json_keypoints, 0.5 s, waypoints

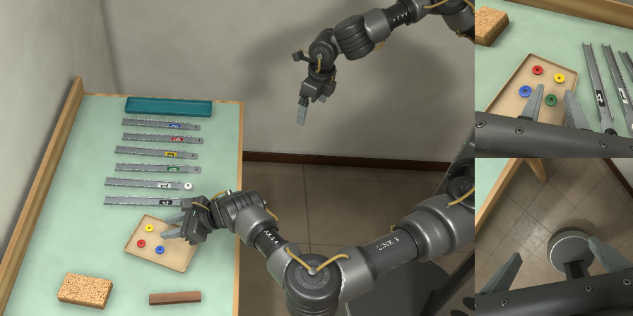R 521 82 172, 0 0 -100, 0 -100 0, 110. L 635 568 40, 70 38 -60, 48 -88 0, 33. Camera 159 1002 1050, 36 -55 -75, -80 -59 5
{"right": {"points": [521.4, 82.1, 292.5, 521.3, 147.1, 172.5, 521.4, 17.1, 172.5]}, "left": {"points": [551.1, 521.7, 111.9, 648.0, 544.3, 39.8, 622.5, 590.7, 39.6]}}

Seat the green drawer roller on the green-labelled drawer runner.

{"right": {"points": [521.2, 82.5, 292.7, 521.2, 147.5, 172.7, 521.2, 17.5, 172.7]}, "left": {"points": [551.3, 522.1, 91.6, 648.2, 544.5, 19.4, 622.8, 590.9, 19.2]}}
